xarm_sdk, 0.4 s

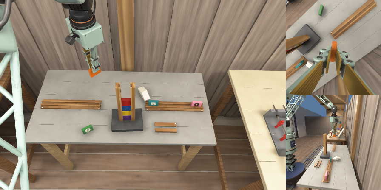R 871 -13 322, 2 1 -100, 75 66 2, 13. Base. Camera 232 -202 1017, 57 -4 -82, -2 -100 4
arm.set_servo_cartesian([870.9, -13.4, 321.8, 178.9, 0.5, 131.4])
arm.set_gripper_position(61)
base.move(0.0, 0.0, 0.0)

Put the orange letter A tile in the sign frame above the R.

arm.set_servo_cartesian([812.8, -87.7, 390.5, 179.9, 0.0, 102.7])
arm.set_gripper_position(2)
base.move(0.0, -0.1, 0.0)
